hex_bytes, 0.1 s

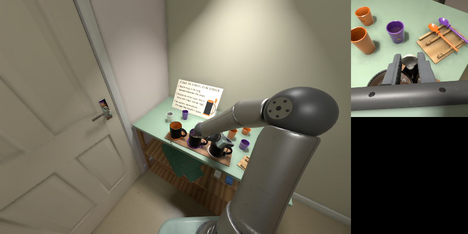R 311 533 431, 81 57 12, 15 0 -99, 25. Camera 668, 0 63 78, 100 0 0

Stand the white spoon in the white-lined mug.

7EF7FD809800800800FF6
